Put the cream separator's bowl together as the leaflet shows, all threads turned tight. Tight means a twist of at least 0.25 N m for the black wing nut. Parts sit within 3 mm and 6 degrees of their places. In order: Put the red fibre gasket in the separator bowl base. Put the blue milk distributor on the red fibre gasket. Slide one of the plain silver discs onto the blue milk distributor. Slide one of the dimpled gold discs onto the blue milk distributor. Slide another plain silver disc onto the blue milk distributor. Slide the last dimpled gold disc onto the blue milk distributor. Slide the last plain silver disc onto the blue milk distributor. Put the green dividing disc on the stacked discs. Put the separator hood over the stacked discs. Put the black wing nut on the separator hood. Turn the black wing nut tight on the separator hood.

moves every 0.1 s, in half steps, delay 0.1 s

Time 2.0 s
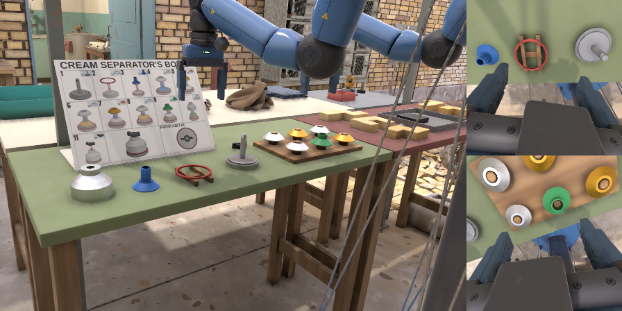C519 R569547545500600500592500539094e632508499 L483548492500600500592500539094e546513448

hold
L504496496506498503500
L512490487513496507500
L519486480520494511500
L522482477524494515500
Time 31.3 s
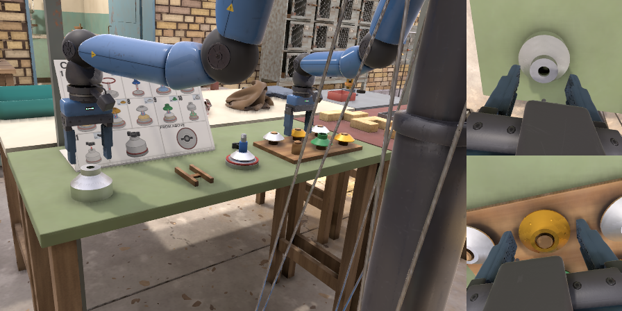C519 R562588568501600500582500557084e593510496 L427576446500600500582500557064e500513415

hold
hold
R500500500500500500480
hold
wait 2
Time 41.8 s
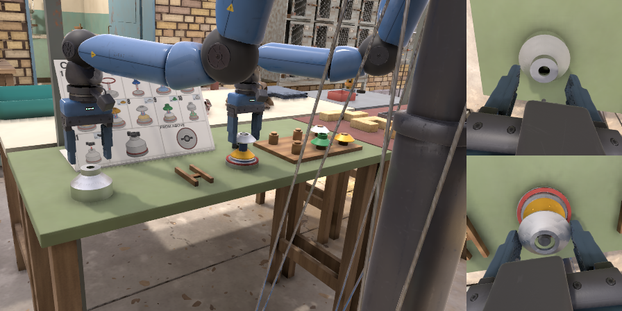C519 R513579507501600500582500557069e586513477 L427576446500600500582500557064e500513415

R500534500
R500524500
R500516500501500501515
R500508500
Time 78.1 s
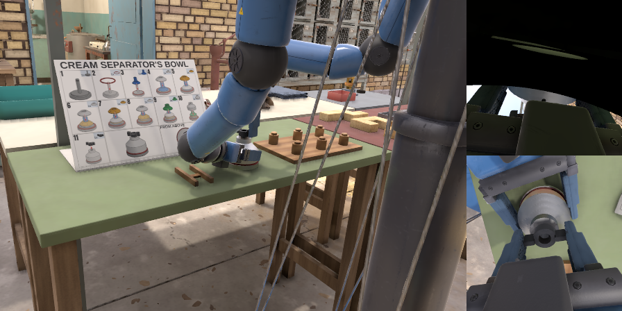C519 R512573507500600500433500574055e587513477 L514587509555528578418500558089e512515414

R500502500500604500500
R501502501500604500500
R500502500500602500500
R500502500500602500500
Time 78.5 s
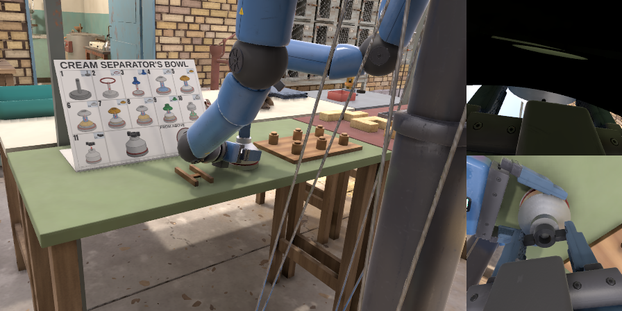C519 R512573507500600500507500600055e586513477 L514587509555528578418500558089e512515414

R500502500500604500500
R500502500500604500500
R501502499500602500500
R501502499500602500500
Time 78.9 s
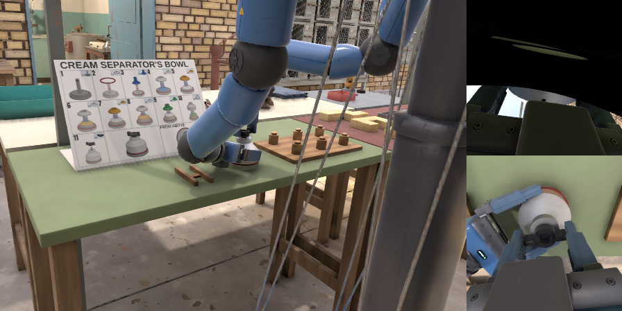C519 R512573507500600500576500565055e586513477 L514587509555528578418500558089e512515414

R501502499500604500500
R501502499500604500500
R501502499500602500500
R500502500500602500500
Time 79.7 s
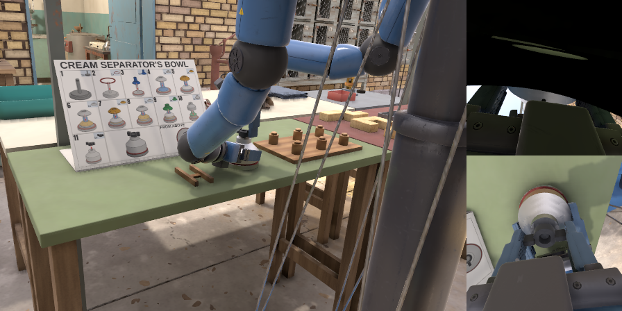C519 R513573507500600500563500423055e587513477 L514587509555528578418500558089e512515414

R500502500500604500500
R499502499500596500500
R500502500500558500500
R500502500500520500500
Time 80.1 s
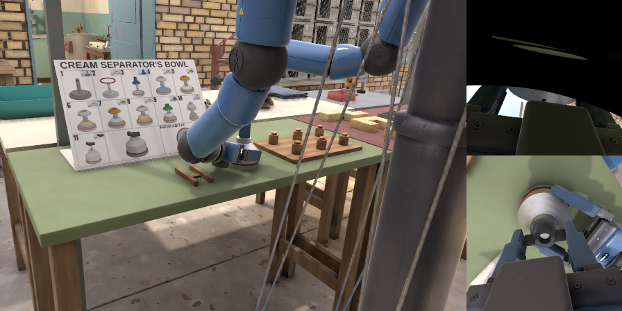C519 R513573507500600500491500400055e587513477 L514587509555528578418500558089e512515414

hold
hold
R500502500500498500510
R500502500500498500509
R500502500500500500500
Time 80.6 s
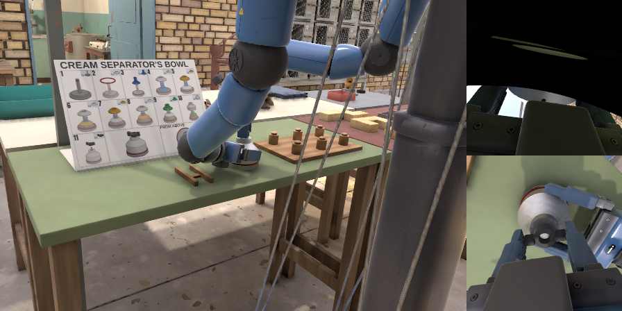C519 R513573507500600500483500402055e587513477 L514587509555528578418500558089e512515414

hold
R499500501500492500500
R499500501500454500500
R499500501500416500500
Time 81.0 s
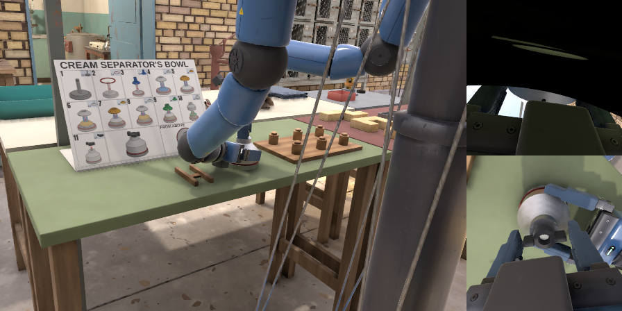C519 R513574507500600500485500401064e587513477 L514587509555528578418500558089e512515414

R499500501500400500500
R499500501500396500500
R499498501500396500500
R500498500500396500500
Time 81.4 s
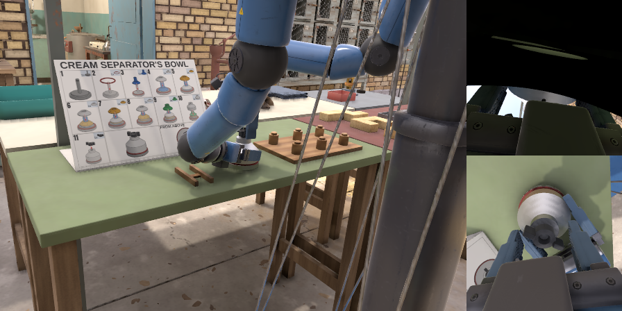C519 R513574507500600500554500416064e587513477 L514587509555528578418500558089e512515414

R500500500500394500500
R500500500499396499500
R499500501499396499500
R499500501500396500500
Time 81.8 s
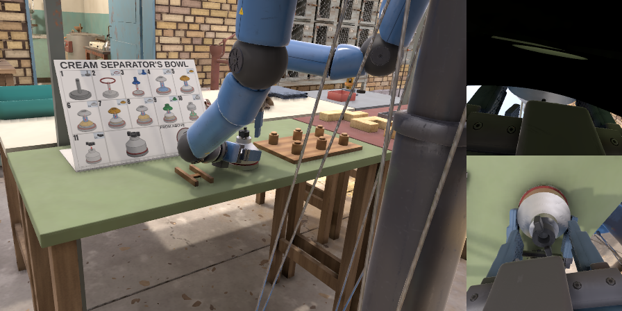C519 R513573507500600500598500480064e587513477 L514587509555528578418500558089e512515414

R499500501500396500500
R500500500500396500500
R500500500500396500500
R500500500500396500500
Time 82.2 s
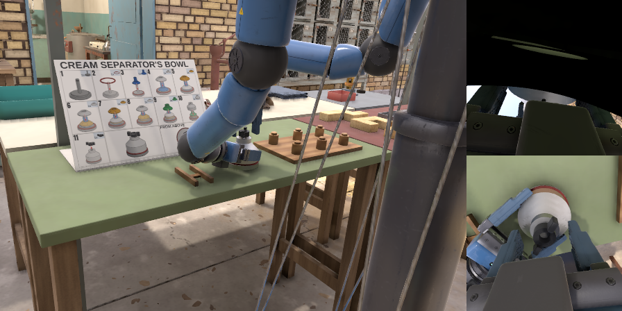C519 R513573507500600500582500557064e587513477 L514587509555528578418500558089e512515414

R499500501500396500500
R499500501500396500500
R499500501500396500500
R499498501500396500500
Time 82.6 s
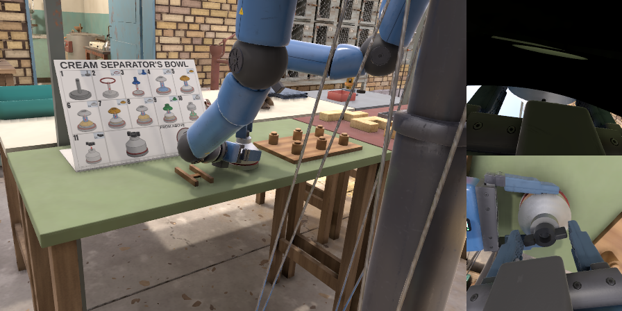C519 R513573507500600500516500599064e587513477 L514587509555528578418500558089e512515414

R500498500500396500500
R500500500500396500500
R500502500500396500500
R499500501500396500500
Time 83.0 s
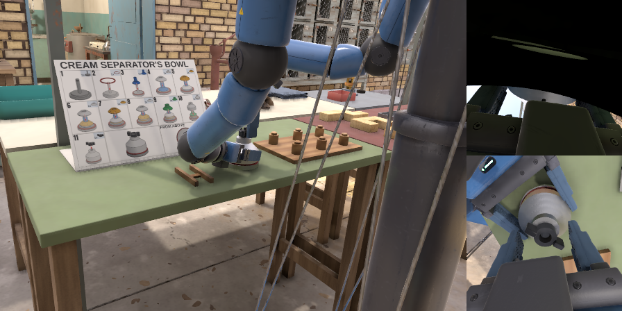C519 R513573507500600500440500580064e587513477 L514587509555528578418500558089e512515414

R500500503501396499500
R500500503501396499500
R500500500500396500500
R500500500500402500500
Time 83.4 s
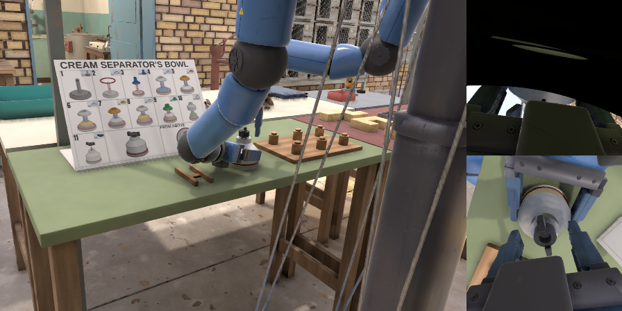C519 R513573507500600500401500512064e586513477 L514587509555528578418500558089e512515414

R500500500500440500500
hold
hold
R499500501500500500460
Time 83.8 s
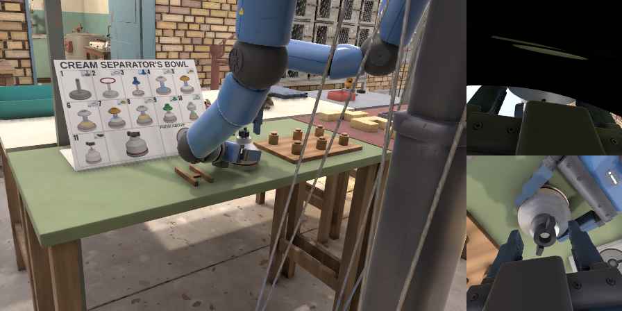C519 R513573507500600500406500465064e587513477 L514587509555528578418500558089e512515414

R499500501500500500460
R499500501500500500460
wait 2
R500500500500500500469
hold
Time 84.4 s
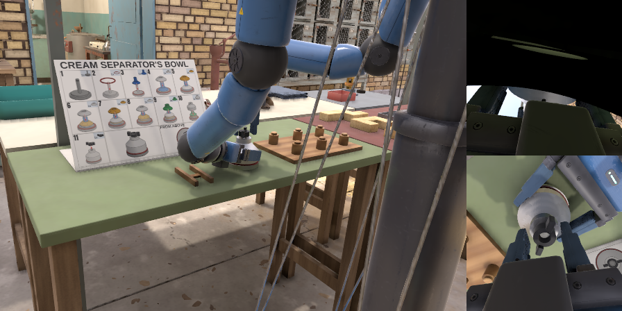C519 R513573507500600500406500465037e587513477 L514587509555528578418500558089e512515414

hold
hold
R500500500500500500491
R500500500500508500500
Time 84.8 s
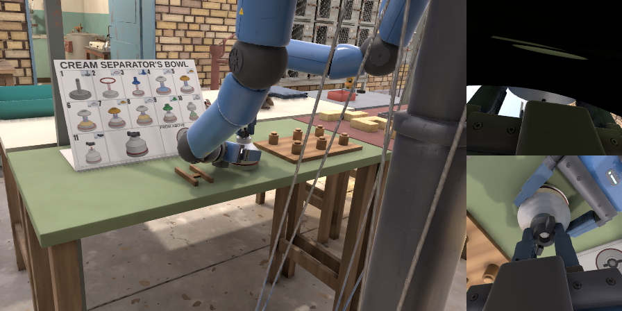C519 R513573507500600501406500465028e587513477 L514587509555528578418500558089e512515414

R500500500500546500500
R500500500500584500500
R500500500499600501500
R500500500499604501500
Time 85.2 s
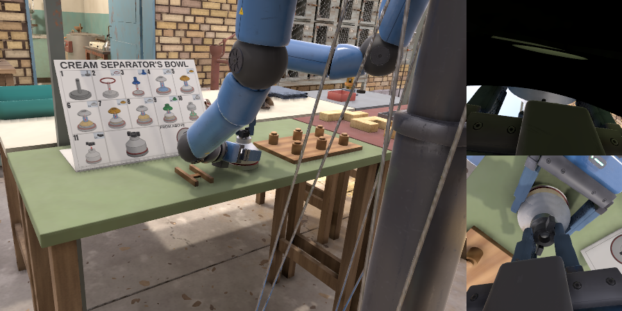C519 R513573507500600501400500499028e587513477 L514587509555528578418500558089e512515414

R500500500500604500500
R500500500500604500500
R500500500500604500500
R500500500500604500500
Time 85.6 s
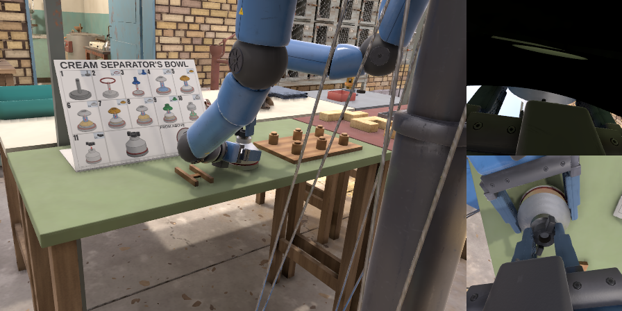C519 R512573507500600501430500571028e587513477 L514587509555528578418500558089e512515414

R500500500499604501500
R500500500499604501500
R500500500500606500500
R500500500500606500500
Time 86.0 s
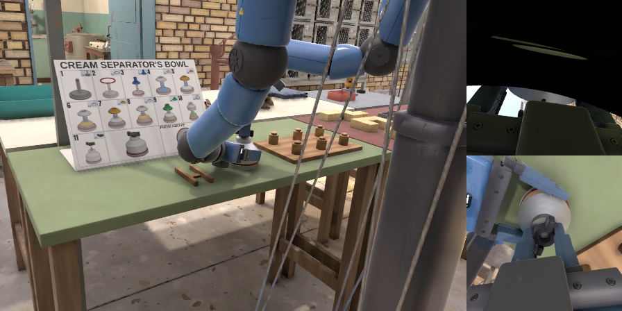C519 R512573507500600500502500600028e587513477 L514587509555528578418500558089e512515414

R501500499500604500500
R501500499500604500500
R501500499499604499500
R501500499499604499500
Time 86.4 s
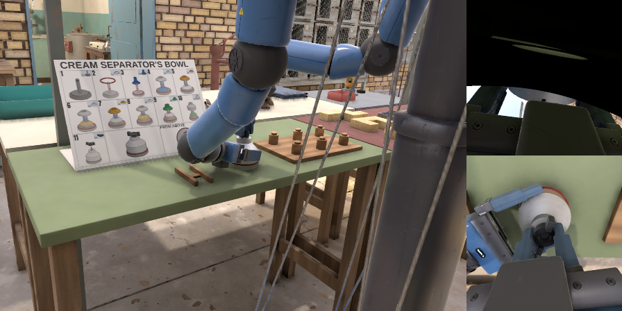C519 R513573507500600501574500567028e587513477 L514587509555528578418500558089e512515414

R500500500500604500500
R500500500500604500500
R500500500500604500500
R500500500500606500500
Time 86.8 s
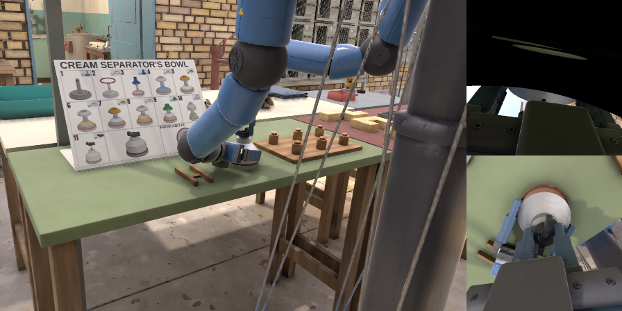C519 R513573507500600500600500494027e586513477 L514587509555528578418500558089e512515414

R500500500500606500500
R500500500500604500500
R500500500500604500500
R500500500500604500500
